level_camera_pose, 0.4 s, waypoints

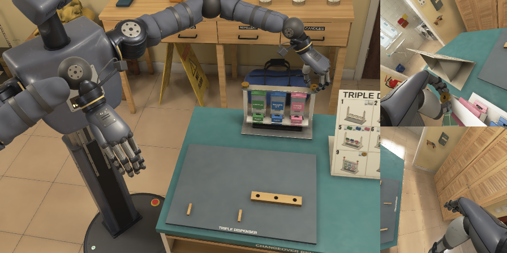R -235 678 624, 0 100 0, 64 0 -77, 96, tips 15 -12 123, 21 106 124, 4 106 125, -13 107 122, -28 104 102. L 332 909 1084, 0 100 1, -77 0 64, 19, tips 16 -30 124, 24 -62 125, 6 -65 125, -10 -42 56, -22 -42 51. Base. Camera 1123, -8 70 71, 99 12 0
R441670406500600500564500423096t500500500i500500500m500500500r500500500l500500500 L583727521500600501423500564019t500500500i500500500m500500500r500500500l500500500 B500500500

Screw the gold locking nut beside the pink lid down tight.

L584727521500600501470499595004t499490497i499506498m500506498
